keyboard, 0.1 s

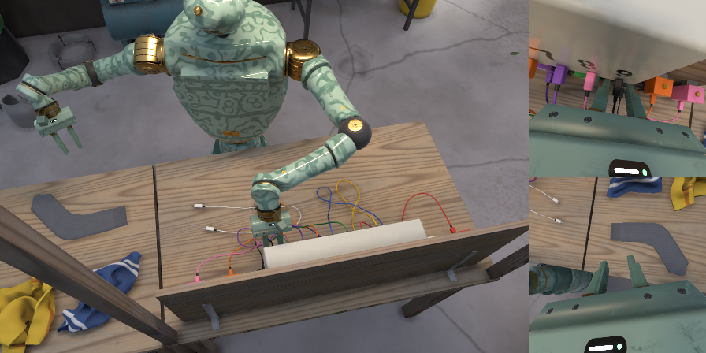R -638 1056 709, 27 86 -44, -85 1 -52, 34. L 16 1107 374, 11 82 -57, -98 -1 -20, 28. Base. Camera 1320, -1 87 49, 100 1 0

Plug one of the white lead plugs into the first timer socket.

L> a1 r7 w6
